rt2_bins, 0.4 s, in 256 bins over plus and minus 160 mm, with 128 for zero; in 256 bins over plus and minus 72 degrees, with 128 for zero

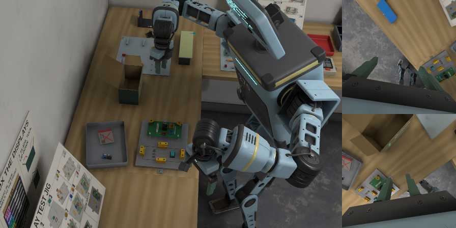R 389 -291 220, 0 -1 -100, -83 -56 0, 36. L 512 361 306, 0 0 -100, 17 -98 0, 110. Base. Camera 958 1077 1430, -30 -64 -71, -93 38 5

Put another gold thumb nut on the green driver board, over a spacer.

0 128 53 128 128 128 105 171 128 128 128 128 128 128 0 128 128 128
